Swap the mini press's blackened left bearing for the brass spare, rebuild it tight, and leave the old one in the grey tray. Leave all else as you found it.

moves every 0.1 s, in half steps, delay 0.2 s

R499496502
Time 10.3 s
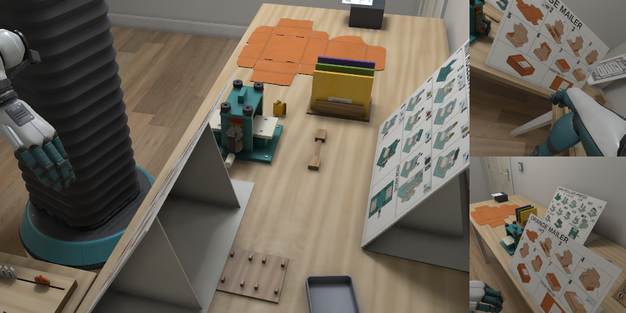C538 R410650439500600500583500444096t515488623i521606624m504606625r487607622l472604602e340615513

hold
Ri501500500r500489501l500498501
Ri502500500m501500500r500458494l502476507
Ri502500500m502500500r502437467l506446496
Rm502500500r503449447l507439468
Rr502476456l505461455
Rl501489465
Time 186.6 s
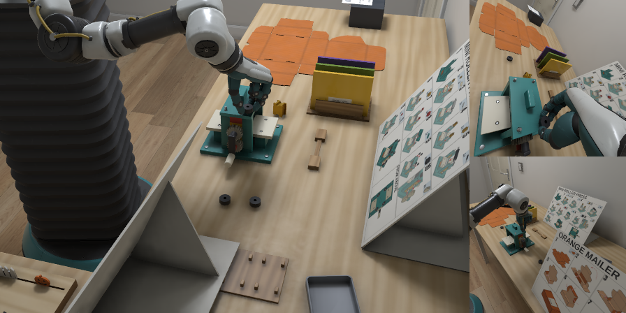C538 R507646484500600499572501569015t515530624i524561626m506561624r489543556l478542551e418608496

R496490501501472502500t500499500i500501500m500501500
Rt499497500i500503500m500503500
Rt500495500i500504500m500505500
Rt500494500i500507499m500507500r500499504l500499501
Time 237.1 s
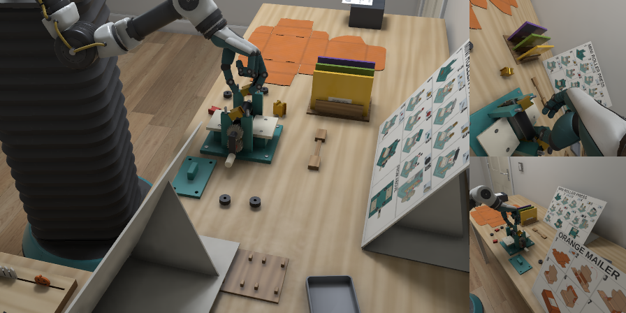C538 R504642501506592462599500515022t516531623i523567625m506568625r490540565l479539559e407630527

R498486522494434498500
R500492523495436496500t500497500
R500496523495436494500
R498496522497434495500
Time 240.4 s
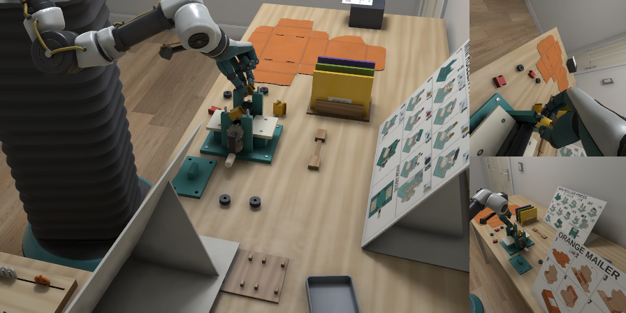C538 R506650512545588487527500596015t515532624i524561626m506561625r490540558l479540553e404623506

R497484503r499501498l500501498
R497470503499500502500
R499450504499502502500
R500440508501504502500t502513496r500502499l500501500
R495454526504512509500
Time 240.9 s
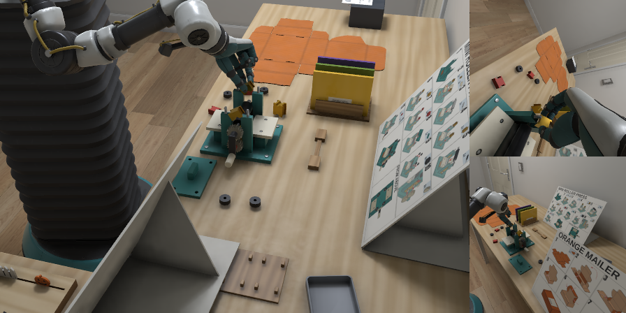C538 R505646512544589487527501596015t515532624i524561626m506561625r490541556l478541551e406622505

R492480543506522521500
R490514562512532529500
R489542572516538532500
R489568568514536529500
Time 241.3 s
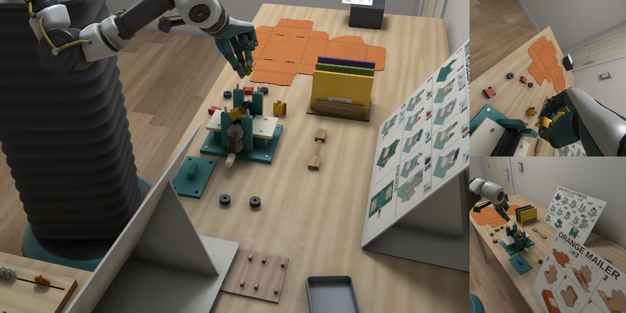C538 R504639518533593486539500592015t515532624i524561626m506561625r490543556l478542551e410624514

R488584557514532523500
R487594550517530520500
R489590547516526517500
R491580537513520514500
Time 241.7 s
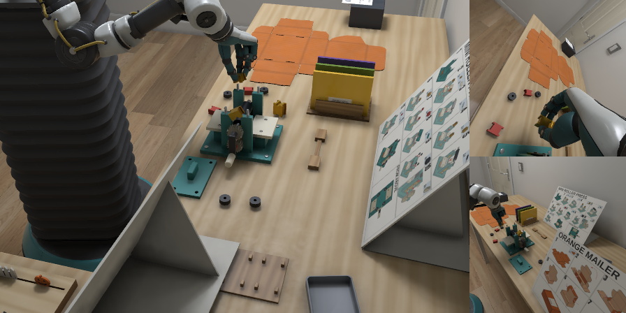C538 R501656532510599492561500579015t515532624i524561626m506561625r490543556l478542551e408630529

R495566526508514509500
R496542513
R496522505500502500500
R498508501
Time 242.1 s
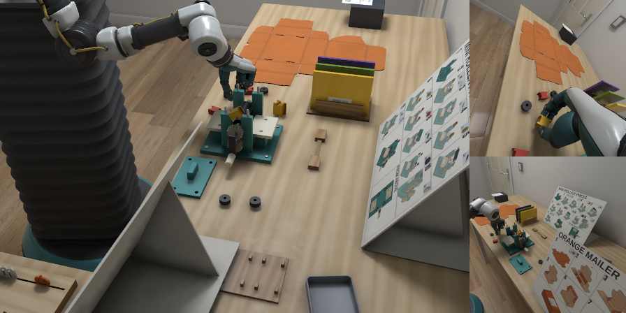C538 R500672539500600500571500570015t515532624i524561626m506561625r490543556l478542551e407631534

hold
hold
Rt500507498i499496499m500497499
Rt500499500i500499500m500499500
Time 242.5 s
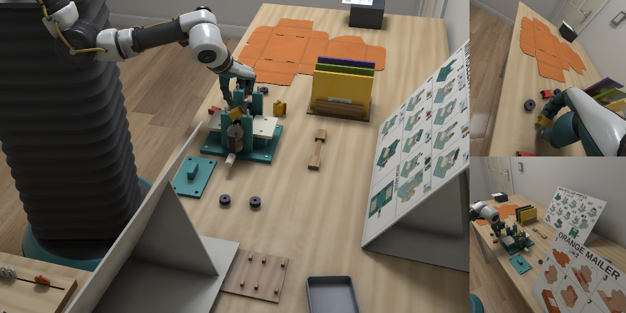C538 R500675539500600500572500570014t515532624i524561625m506561625r490543556l478542551e407631534

Rt500498500i500502500m500502500
R498498501t500496500i500504500m500504500
Rt500494500i500508500m500507500r500499502l500499501
Ri500506500m500506500r500496503l501498505
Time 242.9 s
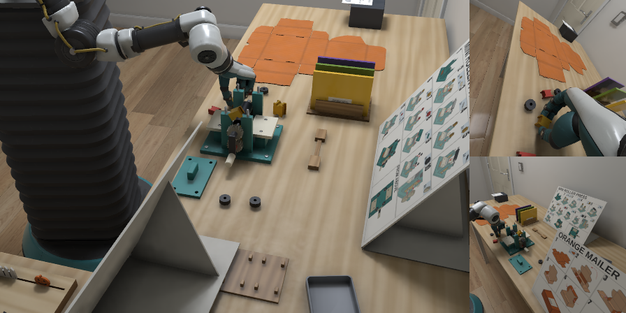C538 R499675539500600500572500570018t515529624i524562626m506563625r490543556l478542551e406631534

Rt500497500r500499505l500499503
Rm500501500r500499503l501499505
Rr500501505l501499504
R499494502
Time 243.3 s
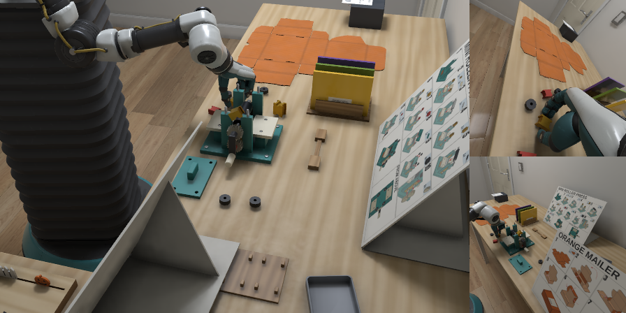C538 R499675539500600500572500570030t515524624i524569626m506569625r490540559l478540555e406631534

Rr500501503l500499502
R498494501r500500502l500500501
R498488501l500500501
R498478501
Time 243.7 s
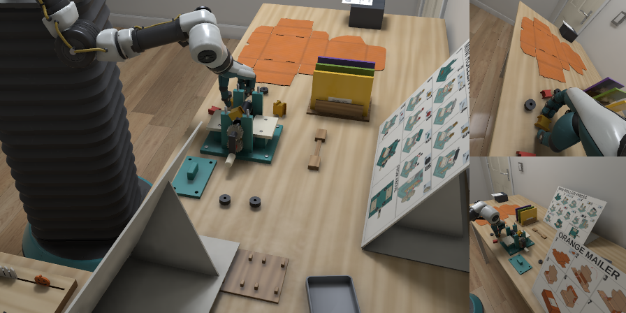C538 R500675539500600500572500570030t515524624i524569626m506569625r490541564l479539559e406631534

R499458496499498498500r500499501
R499430483495494496500
R497412466493490494500
R497406453490486491500
